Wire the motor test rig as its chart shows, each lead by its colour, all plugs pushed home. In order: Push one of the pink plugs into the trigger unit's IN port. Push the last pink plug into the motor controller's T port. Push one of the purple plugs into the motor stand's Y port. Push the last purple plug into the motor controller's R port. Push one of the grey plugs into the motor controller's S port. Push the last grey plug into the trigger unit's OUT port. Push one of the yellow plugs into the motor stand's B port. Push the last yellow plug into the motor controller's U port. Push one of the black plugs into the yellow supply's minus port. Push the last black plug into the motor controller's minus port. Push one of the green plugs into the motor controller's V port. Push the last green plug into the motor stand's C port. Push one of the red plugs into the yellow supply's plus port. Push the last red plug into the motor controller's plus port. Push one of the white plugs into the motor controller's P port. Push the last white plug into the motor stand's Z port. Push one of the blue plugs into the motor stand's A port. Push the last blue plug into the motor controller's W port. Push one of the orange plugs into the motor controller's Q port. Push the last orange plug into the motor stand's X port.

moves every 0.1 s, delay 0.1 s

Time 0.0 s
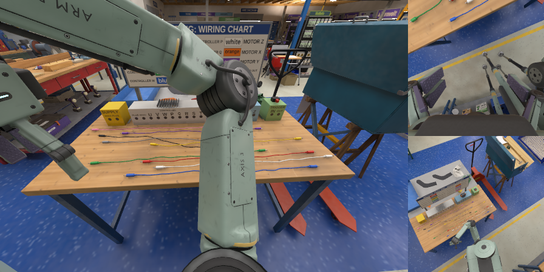C539 R437544288500600500594500466120e510526318 E520539

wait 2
R500501498499501500500
R500501495497502501500
R499502493495503502500e506501500
R498503490493505502500e508500500
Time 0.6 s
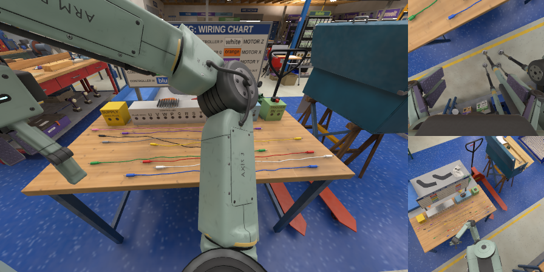C539 R437544286499600497593500464120e510527318 E520539

R498503486490507503500e509501500
R498502483488509503500e512503500
R498500481486511503500e513503500
R497499478484512503500e515503500
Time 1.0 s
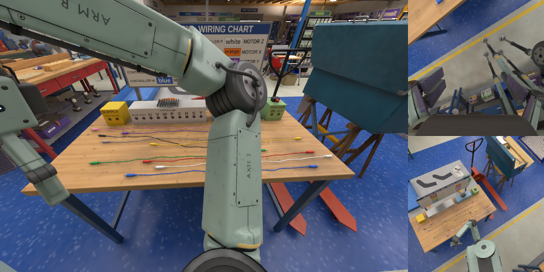C539 R436545280494598482589497454120e514527318 E520539

R496496475480514503500e518504500
R496493475478516502500e520505499
R495489474476519501500e521505499
R493483472473521500500e523506498
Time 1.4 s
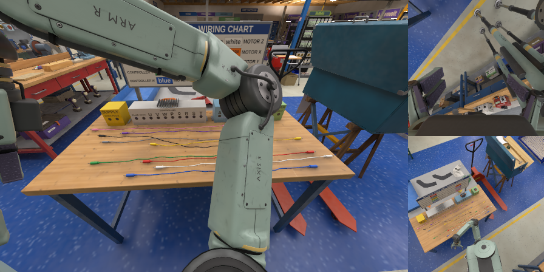C539 R434543269483589457576484437120e522528317 E520539

R492477473469523499500e525506496
R490471478467525498500e527507495
R488465484464527496500e528507494
R487461491462527494500e528507493
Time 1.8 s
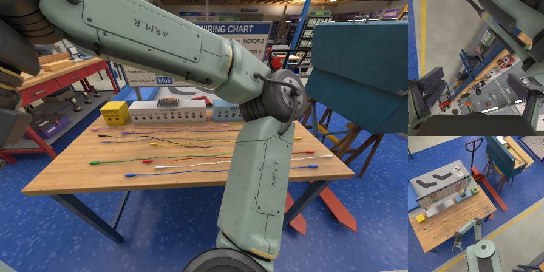C539 R430532258464563431550451429120e532529315 E520539

R485456500457528492500e530508491
R484454511455529491500e531508489
R484454524453529490500e531508487
R485456538449529489500e532509484
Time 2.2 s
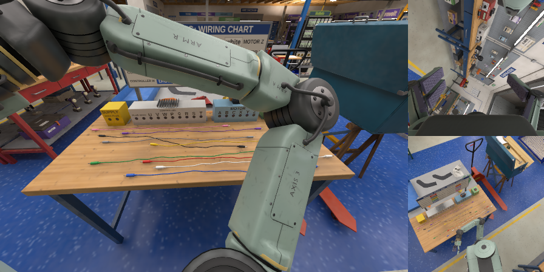C539 R423513259437521425515409462120e544532311 E520539

R487462552446529489500e532510482
R492470565443530489500
R499482572443528490500
R506492579442528492500
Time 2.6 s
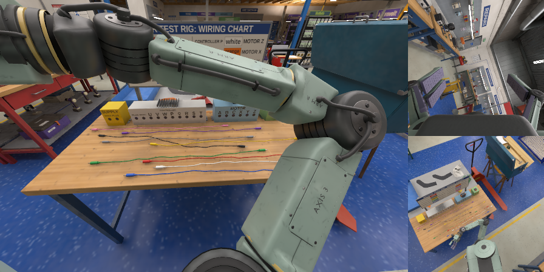C539 R419498283410484458498408540120e558534303 E520539

R514503578445528494500
R521511569450527496500
R526517555457526497500e521507478
R531523542460524497500e519509481
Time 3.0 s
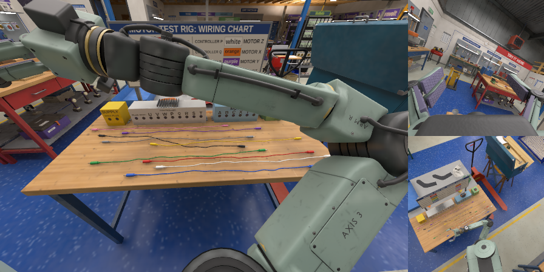C539 R426500315403480514521464591120e569537292 E520539

R536528530455521499500e519510479
R538527518449517505500e518511478
R535524510449513511500e516511479
R530519505454510514500e514511482
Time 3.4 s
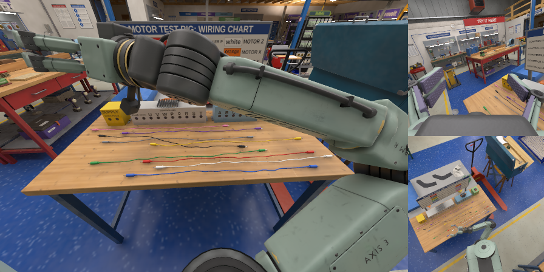C539 R441511326412500548545531584120e577542283 E520539

R528517505458510515500e512510483
R532520509458513515500e512510482
R540527516457518515500e511509478
R551538524456525512500e512507472
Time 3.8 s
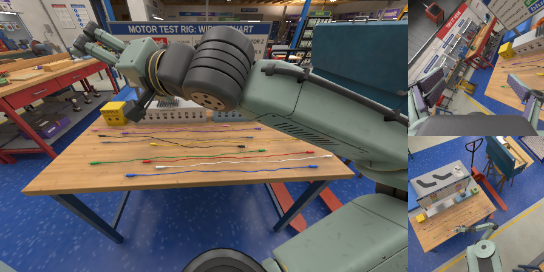C539 R455520330420515559542583536120e583547275 E520539

R568550530455532509500e511506466
R580557528457535506500e510504461
R587560520461536502500e507500459
R588558509466533497500e504498462
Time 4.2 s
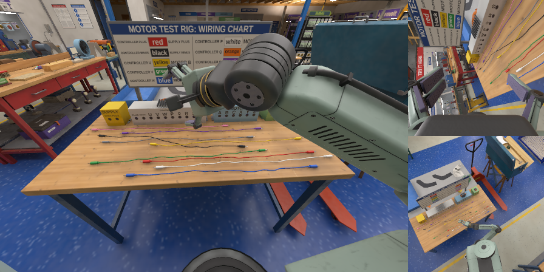C539 R486543341448549570527587458120e589551260 E520539

R589556499469531494500
R586552489471527492500
R579546480473523491500
R574540473474521492500
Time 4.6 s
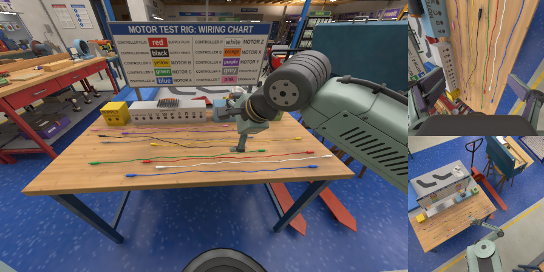C539 R524567339481582555504556417120e590552244 E520539

R565534467476518493500
R555528464479515494500e493492475
R548523463480514496500e493492476
R539518465482512497500
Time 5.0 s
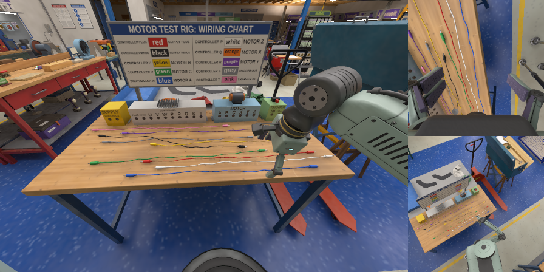C539 R551581324498596526483526405120e588550231 E520539

R532514469485510497500
R524510473487507498500
R519507477489506499500
R513504484493504499500
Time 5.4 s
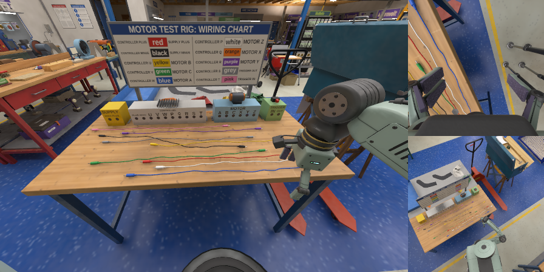C539 R564587310502600505470505405120e586549224 E520539

R508503491496502499500
R503501496498501500500
hold
R500500500
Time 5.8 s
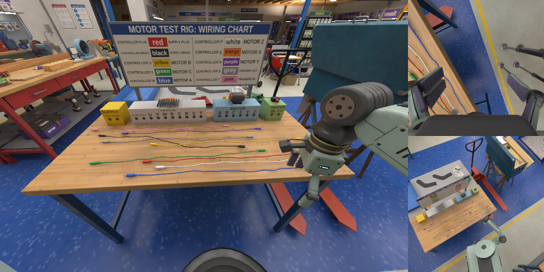C539 R567588306502600499467500406120e585548222 E520539

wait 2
E490504
E467513
E441523
E427528
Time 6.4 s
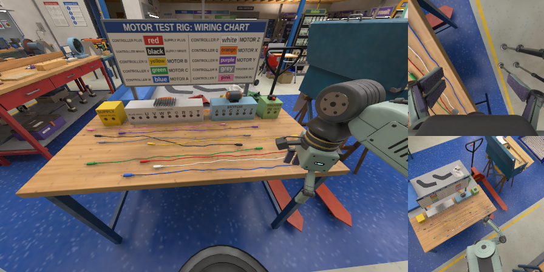C540 R563588310503600499471500404120e586548226 E517540

E435525
hold
hold
hold
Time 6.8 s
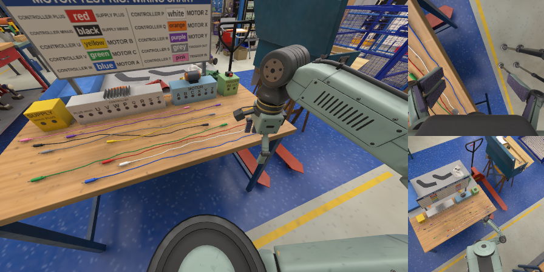C546 R539586325503600500498500400120e583546251 E501546

hold
hold
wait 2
B502500501
B508500506
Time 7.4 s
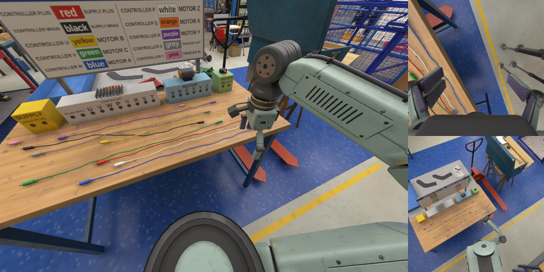C546 R537585326503600500500500400120e583546253 E500546

B519500513
B531500521
B540499527
B549500534
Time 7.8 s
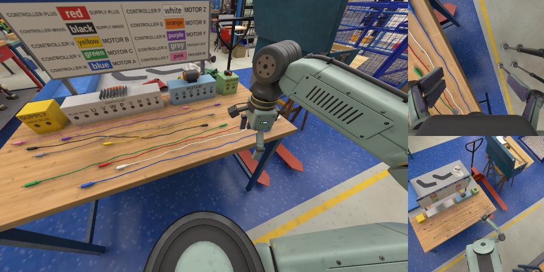C546 R537585326503600500500500400120e583546253 E500546

B555500538
B560500541
B563501543
B566501545
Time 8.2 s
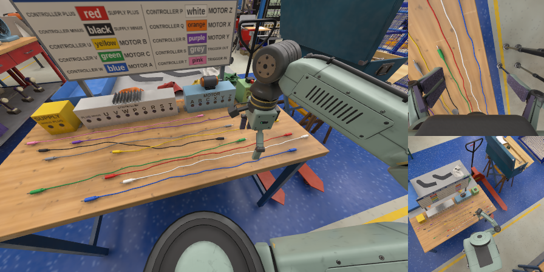C546 R537585326503600500500500400120e583546253 E500546

B564501545
B562501544
B555500538
B551500535
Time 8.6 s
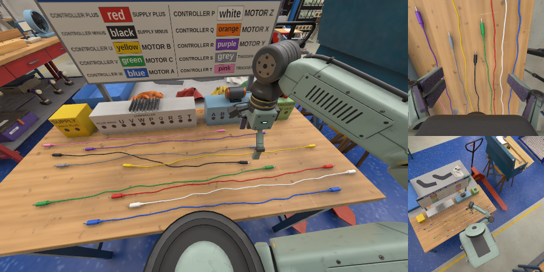C546 R537586326503600500500500400120e583546252 E500546

B543500530
B533500523
B522500515
B511500507
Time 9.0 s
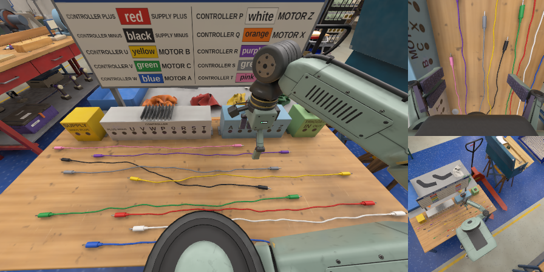C546 R537585326503600500500500400120e583546252 E500546

hold
hold
hold
hold
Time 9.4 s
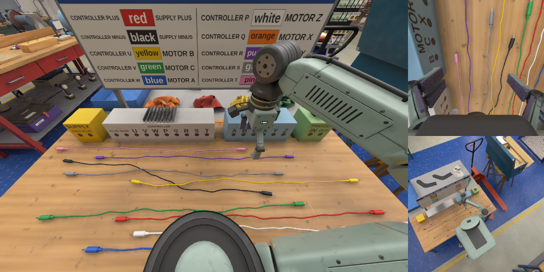C546 R537585326503600500500500400120e583546253 E500546

hold
hold
R500500509500500500460
R499502519501499500460
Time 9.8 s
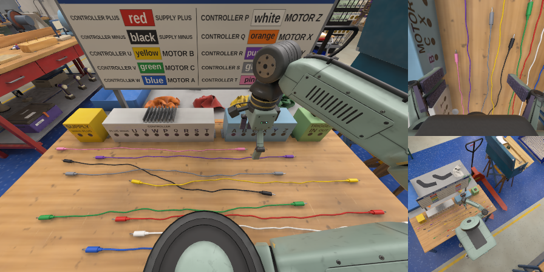C546 R537585327503600500500500400120e583546253 E500546

R498509526501499500460
R499517528502499501460
R499524524502499501460
R499527516502499500460
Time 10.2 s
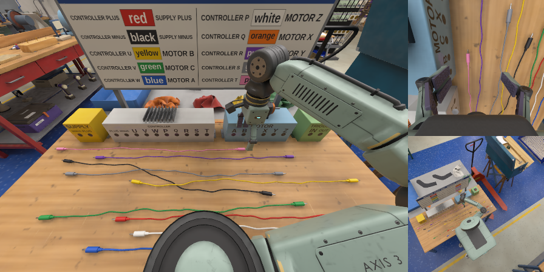C546 R537591338502600502501502400098e583547261 E500546

R499523510502499500460e502509505
R500516506501499500460e501505502
R500508503501500500460
R500502501501500500463
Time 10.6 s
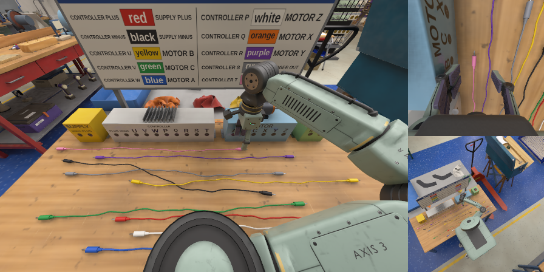C546 R537599342502600503503503400061e583551265 E500546

hold
hold
hold
R500507501501501500495
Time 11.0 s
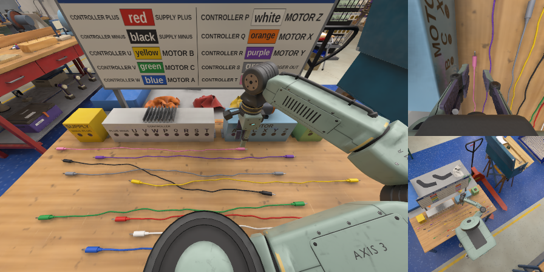C546 R537599342502600504503504400029e584552265 E500546

R501515502502502500493
R502521502503502499500
R502524502
R501521501502501500500
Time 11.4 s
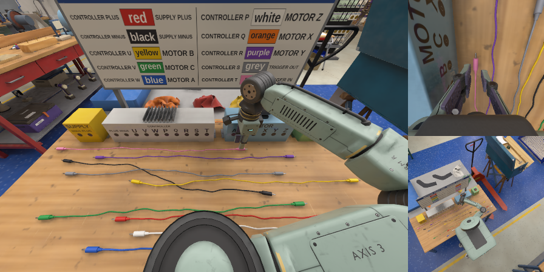C546 R537607343503600507500507400022e585554264 E500546

R500516501
R500512500500500500500
R500509500e500499500
Re500499500
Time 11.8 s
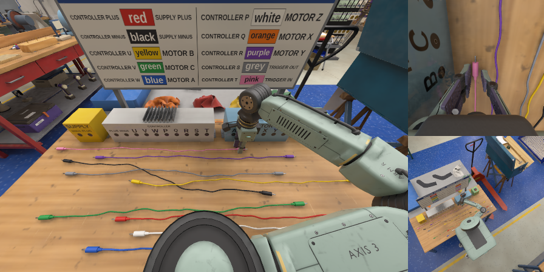C546 R537613343503600507500507400022e586559264 E500546

hold
R500500500
R500500500500500500479
hold
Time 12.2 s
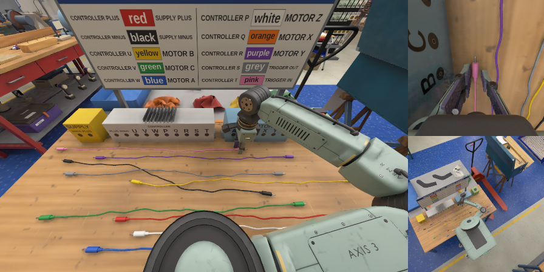C546 R537614343503600507500507400021e586559264 E500546

hold
hold
hold
hold
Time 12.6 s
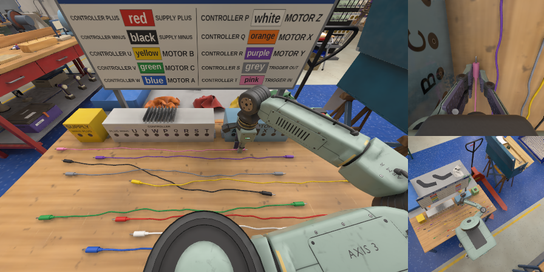C546 R537614343503600507500507400013e586559264 E500546

hold
hold
R496489500500498500500
R494478499500495500500
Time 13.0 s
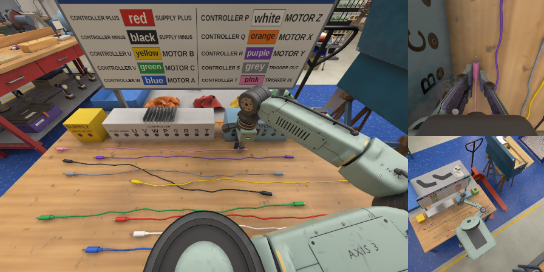C546 R537614343503600507500507400012e586559264 E500546

R501469496500489500500
R511465493499484500500e499490490
R519467491498482500500e501494485
R524472491499482500500e501498485
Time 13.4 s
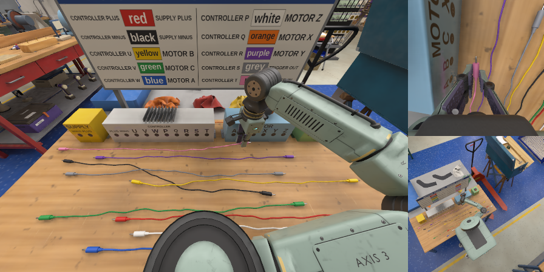C546 R539600341501600507519507402012e585555262 E500546

R529479491499481500500e502503485
R532485492499481499500e501497482
R535491493499481499500e499492480
R537494493499482499500e499495482
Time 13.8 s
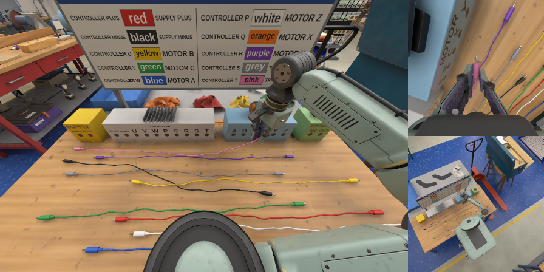C546 R552592337500600506546506411012e586555254 E500546

R538497494499482499500e499496483
R539500495499481499500e499497486
R541500495499481499500e501503489
R540500495500481499500e500501490
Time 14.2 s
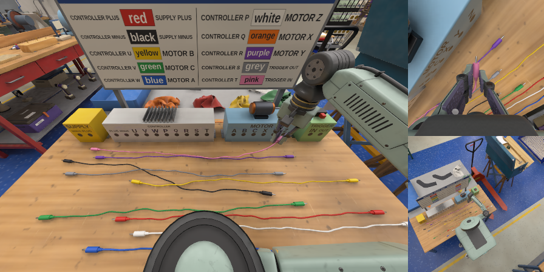C546 R569590335499600505569504428012e585553247 E500546

R540500494500481499500e498494490
R540500494500481498500e499498494
R540500495500481498500e501504498
R540501496499481499500e501505501
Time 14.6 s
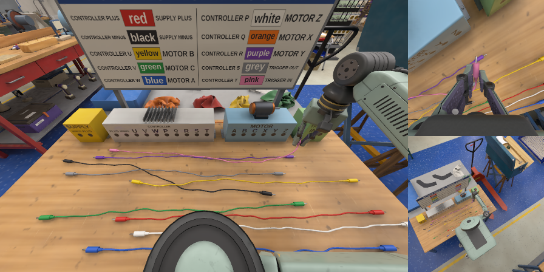C546 R587590332498600504587503451012e585553243 E500546

R539502496499481499500e499496501
R537503498500481498500e498493502
R536506503500481498500e500500507
R533511508500482498500
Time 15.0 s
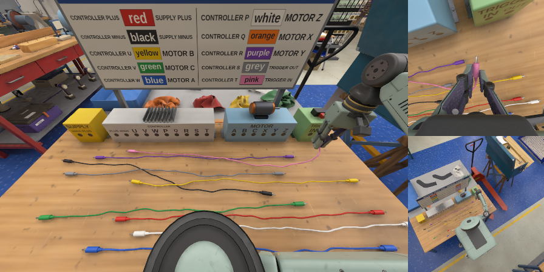C546 R605591331498600503597502478012e585553244 E500546

R526518513500484498500
R519524516500486498500
R509522513501492499500
R503519508
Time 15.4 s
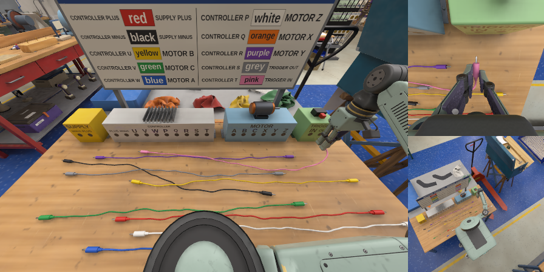C546 R615600336499600502600501500012e587558251 E500546

R500511504
hold
hold
hold
